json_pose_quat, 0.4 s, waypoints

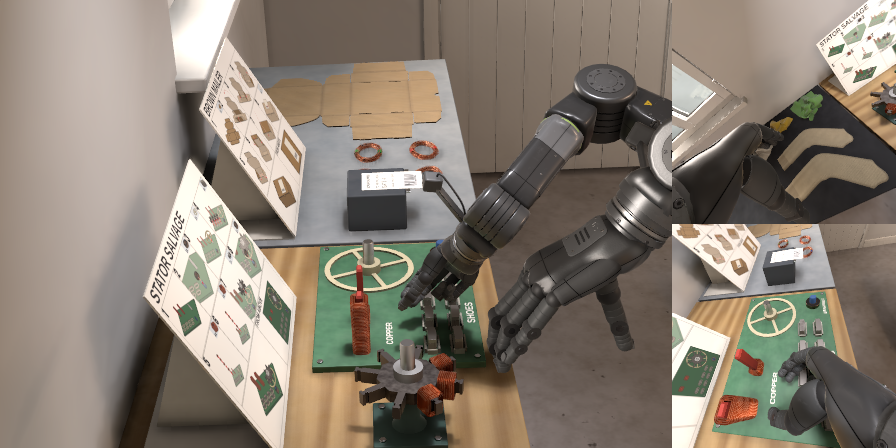R 638 -276 80, 68 14 -72, -21 -90 -38, 45, tips 15 17 124, 24 77 125, 7 77 125, -10 40 66, -21 39 60. L 527 282 360, -1 0 -100, -100 0 1, 96, tips 15 12 123, 21 -106 124, 4 -106 125, -13 -107 122, -28 -104 102. Base. Camera 723 1145 939, 1 -89 -45, -100 1 -5
{"right": {"position": [0.638, -0.276, 0.080], "rotation": [0.141, -0.911, 0.171, -0.347], "gripper": 0.045, "thumb": [0.015, 0.017, 0.124], "index": [0.024, 0.077, 0.125], "middle": [0.007, 0.077, 0.125], "ring": [-0.010, 0.040, 0.066], "little": [-0.021, 0.039, 0.060]}, "left": {"position": [0.527, 0.282, 0.360], "rotation": [0.002, 0.707, -0.707, -0.002], "gripper": 0.096, "thumb": [0.015, 0.012, 0.123], "index": [0.021, -0.106, 0.124], "middle": [0.004, -0.106, 0.125], "ring": [-0.013, -0.107, 0.122], "little": [-0.028, -0.104, 0.102]}, "base": [0.000, 0.000, 0.000]}

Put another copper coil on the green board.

{"right": {"position": [0.593, -0.203, 0.086], "rotation": [0.313, -0.765, 0.343, -0.447], "thumb": [0.015, 0.018, 0.124], "index": [0.024, 0.076, 0.125]}}
